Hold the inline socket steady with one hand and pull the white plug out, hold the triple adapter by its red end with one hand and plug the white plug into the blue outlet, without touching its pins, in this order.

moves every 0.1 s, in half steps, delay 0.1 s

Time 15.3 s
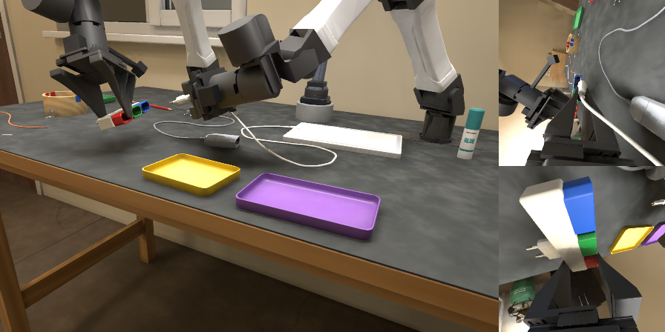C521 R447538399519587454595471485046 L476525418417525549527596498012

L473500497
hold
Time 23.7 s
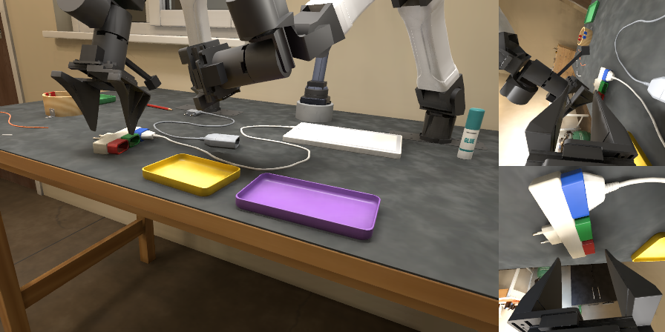C521 R445539398485587453596502473075 L480514406414521546526596505041

R509432516480500507500
R508446511483500504500
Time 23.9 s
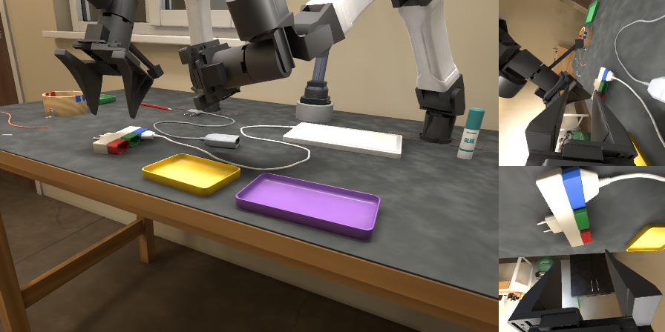C521 R446531399483584448596502473075 L480514406414521546526596505041

R505468507490500503500
hold
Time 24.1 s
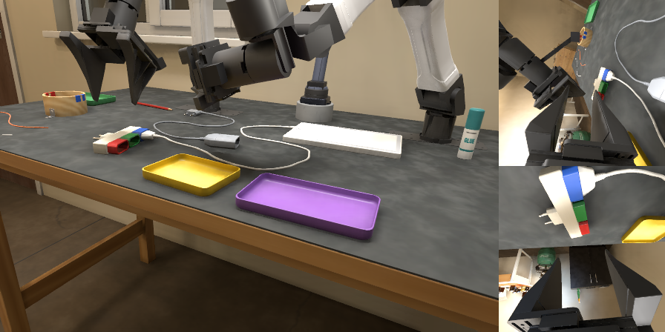C521 R447527400482581444596502473075 L480514406414521546526596505041

hold
R502498499
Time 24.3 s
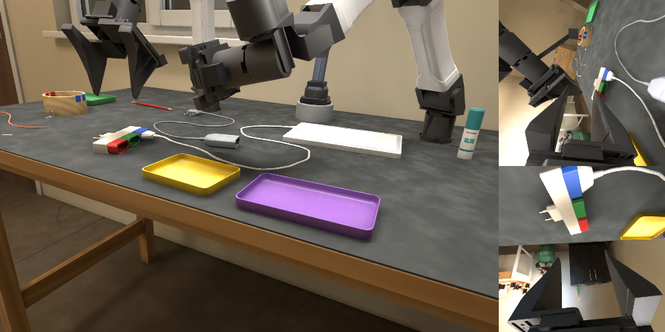C521 R447526401482580443596502473075 L480514406414521546526596505041

hold
hold
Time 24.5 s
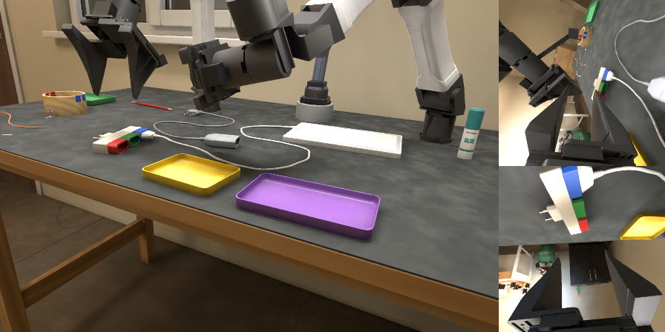C521 R447526401482580443596502473075 L480514406414521546526596505041

hold
hold
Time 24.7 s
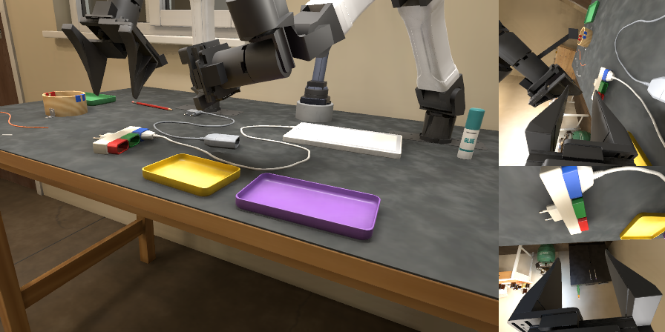C521 R447526401482580443596502473075 L480514406414521546526596505041

hold
hold
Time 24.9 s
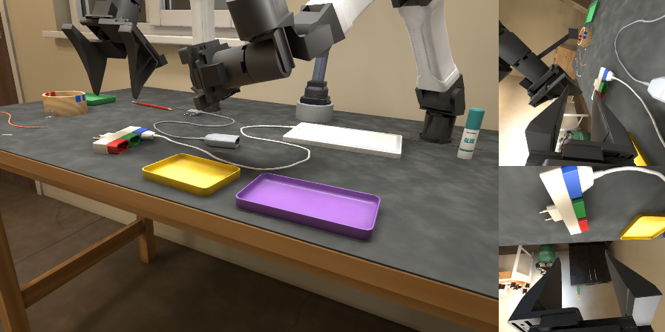C521 R447526401482580443596502473075 L480514406414521546526596505041

hold
hold
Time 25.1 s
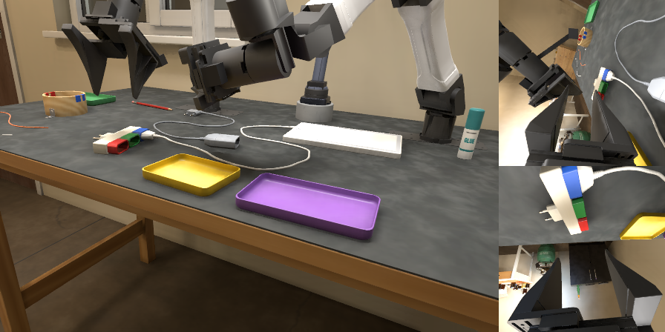C521 R447526401482580443596502473075 L480514406414521546526596505041

done
